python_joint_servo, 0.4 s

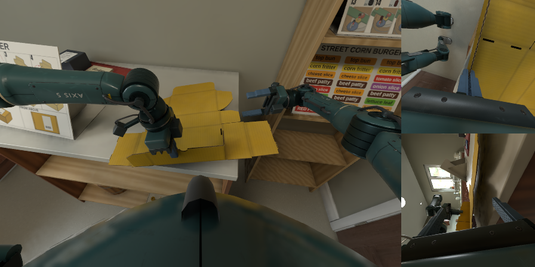R joints 68 26 -89 25 -10 94 -37, 573 -173 76, -9 99 -13, 26 -10 -96, 108. L joints 92 38 -99 120 -90 73 -8, 361 74 85, -2 -17 -99, 100 0 -2, 3. Torso joints 409. Base. Head 0 50. Camera 106 0 472, 64 0 -77, 0 -100 0
right.servo_j([1.179, 0.462, -1.552, 0.432, -0.172, 1.640, -0.645])
right.gripper.move(0.108)
left.servo_j([1.607, 0.655, -1.729, 2.099, -1.574, 1.273, -0.139])
left.gripper.move(0.003)
torso.move(0.409)
base.move(0.000, 0.000, 0.000)
head.move(0.000, 0.874)

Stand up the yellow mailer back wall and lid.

right.servo_j([1.179, 0.464, -1.547, 0.507, -0.178, 1.567, -0.634])
left.servo_j([1.600, 0.668, -1.726, 2.104, -1.577, 1.256, -0.148])
left.gripper.move(0.000)
head.move(-0.002, 0.872)
